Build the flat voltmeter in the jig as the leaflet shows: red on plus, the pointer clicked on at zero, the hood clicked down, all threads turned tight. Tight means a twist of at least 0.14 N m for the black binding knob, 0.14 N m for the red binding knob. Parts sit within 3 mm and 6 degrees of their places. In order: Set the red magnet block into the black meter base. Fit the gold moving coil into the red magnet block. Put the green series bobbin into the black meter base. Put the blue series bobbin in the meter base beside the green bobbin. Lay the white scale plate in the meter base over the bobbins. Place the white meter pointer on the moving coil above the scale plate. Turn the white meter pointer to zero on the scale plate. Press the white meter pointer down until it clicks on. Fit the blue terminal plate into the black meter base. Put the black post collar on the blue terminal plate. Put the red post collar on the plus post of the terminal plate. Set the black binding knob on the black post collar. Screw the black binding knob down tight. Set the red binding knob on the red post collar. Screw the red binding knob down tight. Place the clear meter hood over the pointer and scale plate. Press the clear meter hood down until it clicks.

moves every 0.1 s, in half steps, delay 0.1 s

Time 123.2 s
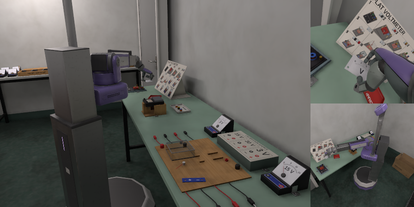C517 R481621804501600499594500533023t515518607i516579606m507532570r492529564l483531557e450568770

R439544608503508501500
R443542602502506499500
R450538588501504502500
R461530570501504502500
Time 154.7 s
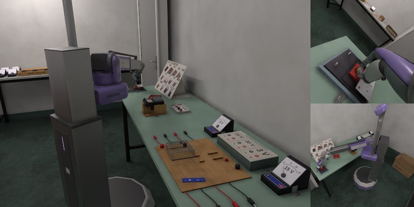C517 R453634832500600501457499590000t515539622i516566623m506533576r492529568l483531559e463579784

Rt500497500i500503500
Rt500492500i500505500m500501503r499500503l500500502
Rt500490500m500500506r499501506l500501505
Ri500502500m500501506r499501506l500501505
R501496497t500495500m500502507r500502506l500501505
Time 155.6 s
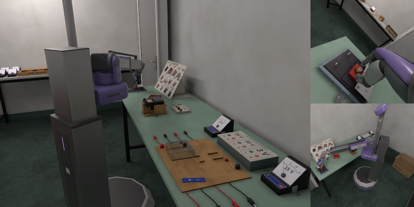C517 R453632832500600501457499590009t515528622i516568623m506535585r491531578l482532569e463577784

R499460498
R501468497
R501480497
hold
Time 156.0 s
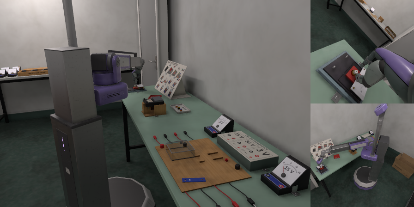C517 R453626832500600501457499590009t515528622i515568623m506536586r491531578l482532570e463572784

hold
hold
R499504498500502500500
R499512498
R500522500500502500500
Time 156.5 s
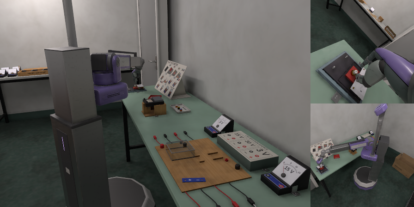C517 R453627832500600500458500591009t515528622i515568623m506536586r491531578l482532570e462573784

R500528500500502500500
R499528498
R499524498
R499514498
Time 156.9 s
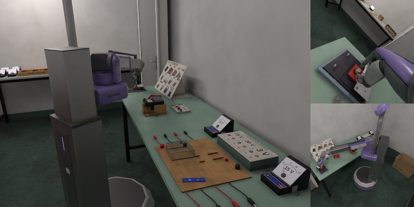C517 R453633832500600500459500591009t515528622i515568623m506536586r491531578l482532570e462578784

R499508498
R499502498500502500500
hold
hold
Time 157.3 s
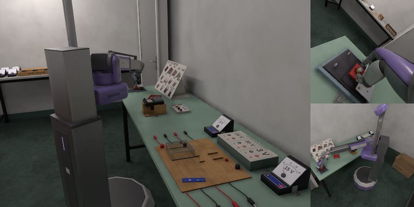C517 R453634833500600500460500592009t515528622i515568623m506536586r491531578l482532570e462579784

Rt500501501i500497500
Rt500504500i501494499
hold
Rt500505500
Rt500504500i500501500
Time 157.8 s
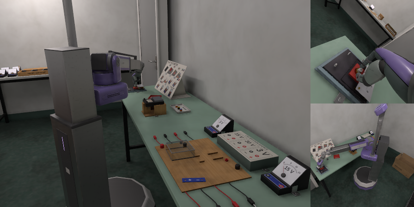C517 R453634833500600500460500592002t515532622i516562622m506536586r491531578l482532570e462579784

Rt500504500i500502500
Rt500504500
Rt500504500i500502501
Rt500504500i499504501
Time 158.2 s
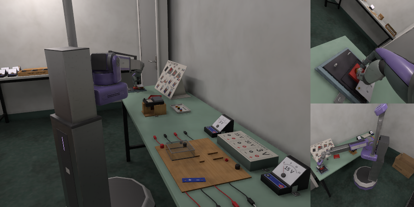C517 R453634833500600500460500592000t515537622i516564622m506536586r491531578l482532570e462579784

Rt500504500i499507501
Rt500504500
Rt500503498i500496499r500500499
Rt500506497i501490499m500498496r500499496l501499497
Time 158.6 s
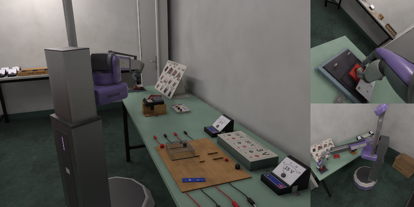C517 R453634832500600500460500592000t516539622i515569623m506536587r491531578l482532570e462579784

Rt500503498i501493499l501499496
Rt500505498i501495499m500498496r500499496
Rm500498496r500499496l501499496
R501498497500502500500t500506498m500498496r500499496l501500496
